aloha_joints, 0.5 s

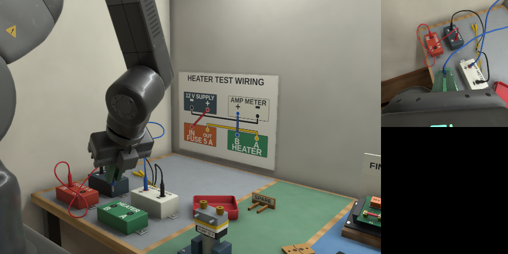R joints -11 44 112 85 31 -141, 406 180 102, 20 57 -80, 95 -30 3, 8. Torso joints 417. Base. Camera -28 -394 347, 75 63 -20, 64 -77 0
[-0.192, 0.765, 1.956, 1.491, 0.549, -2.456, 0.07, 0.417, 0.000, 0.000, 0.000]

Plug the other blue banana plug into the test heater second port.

[-0.176, 0.826, 1.950, 1.564, 0.550, -2.506, 0.00, 0.417, 0.000, 0.000, 0.000]
